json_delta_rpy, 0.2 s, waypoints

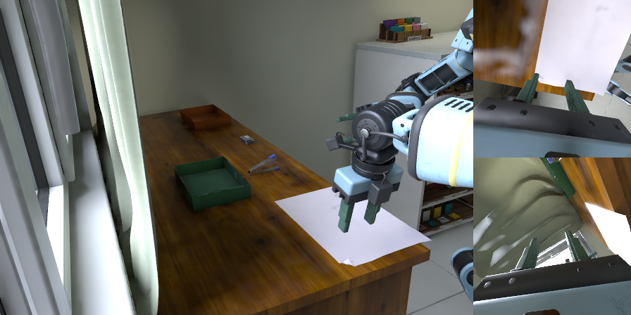R 501 -139 131, 90 43 0, -17 38 -91, 50. L 551 235 80, 9 -20 -98, -91 -42 0, 50. Base. Camera 730 891 492, 6 -92 -38, -100 -4 -6

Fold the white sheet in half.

{"right": {"position": {"x": -0.1, "y": -0.8, "z": -0.1}}, "left": {"position": {"x": -0.1, "y": -0.7, "z": 0.3}}, "base": {"forward": -4.7, "left": 14.0, "turn_left": -0.5}}
